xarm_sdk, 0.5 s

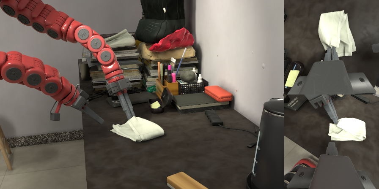R 461 -118 53, 60 31 -73, 46 -89 0, 0. L 578 -70 37, 27 -38 -88, -91 -39 -11, 3. Camera 415 -1273 474, 16 95 -28, 98 -18 -5
right.set_servo_cartesian([460.6, -118.4, 52.7, 179.8, -42.8, 27.5])
right.set_gripper_position(0)
left.set_servo_cartesian([578.3, -70.1, 37.4, -172.7, -26.9, -70.2])
left.set_gripper_position(34)

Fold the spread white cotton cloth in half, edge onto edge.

right.set_servo_cartesian([483.7, -90.0, 34.2, 179.8, -43.1, 27.9])
left.set_servo_cartesian([560.6, -68.6, 23.7, -180.0, -27.0, -67.1])
left.set_gripper_position(19)
